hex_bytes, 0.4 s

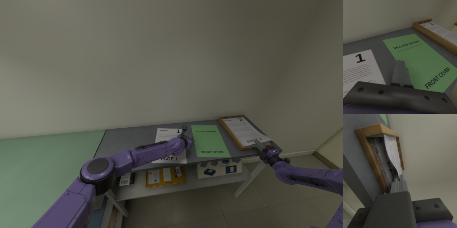R 561 596 490, -9 7 99, -1 -100 7, 2. L 132 578 520, 53 47 71, 80 0 -61, 0. Base. Camera 1509, 0 59 81, 100 0 0

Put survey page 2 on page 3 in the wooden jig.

7EF7FE8027F97E0803DDA800800800800800800FFF800800800
